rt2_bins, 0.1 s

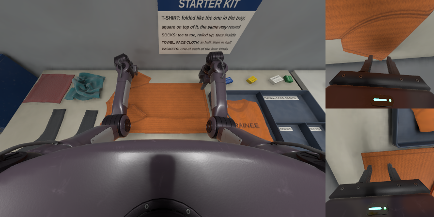R 602 -270 57, -1 0 -100, -100 -1 1, 46. L 708 217 58, 47 0 -88, 16 98 8, 41. Base. Head 0 63. Camera 120 -1 653, 45 0 -89, 0 -100 0

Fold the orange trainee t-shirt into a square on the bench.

0 133 128 126 128 128 128 149 133 128 126 123 128 137 160 128 128 128 128 128
